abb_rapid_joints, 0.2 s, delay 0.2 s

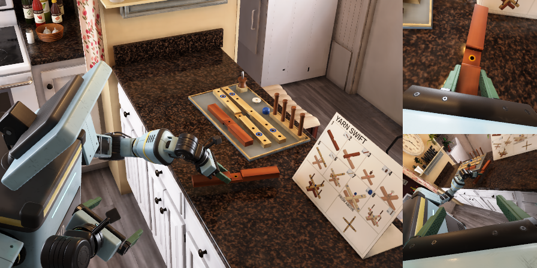R joints 73 50 -17 138 -69 71 34, 282 -115 410, 18 90 -40, 86 -35 -39, 110. L joints 16 50 -1 112 -151 75 36, 488 482 61, 65 22 -73, 31 -95 -1, 40. Torso joints 511. Base. Camera 566 -879 1209, -10 81 -58, 99 13 1
T_ROB_R: MoveAbsJ [72.6,50.1,-16.6,137.7,-69.0,71.0,33.5], vmax, fine, tool0;
T_ROB_R: g_MoveTo 110.0;
T_ROB_L: MoveAbsJ [16.0,50.2,-1.0,112.2,-151.1,74.7,35.7], vmax, fine, tool0;
T_ROB_L: g_MoveTo 39.7;
Set_torso [511.0];
Set_base [0.0,0.0,0.0];

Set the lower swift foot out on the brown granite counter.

T_ROB_R: MoveAbsJ [72.6,50.2,-16.5,137.7,-69.0,70.9,33.5], vmax, fine, tool0;
T_ROB_L: MoveAbsJ [15.9,48.6,0.0,111.6,-157.7,79.4,43.2], vmax, fine, tool0;
T_ROB_L: g_MoveTo 29.8;
